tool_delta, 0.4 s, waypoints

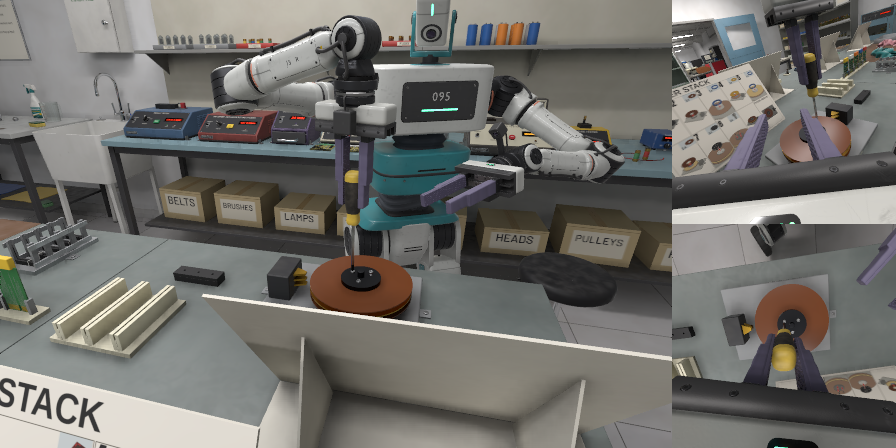R 30 237 635, -1 100 1, 86 1 -51, 29. L 191 253 655, -82 16 -55, -54 10 84, 52. Base. Camera 463, 0 41 91, 100 1 0

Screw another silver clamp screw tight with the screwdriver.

R500500505500500490491 L500500500500500500500 B500500500
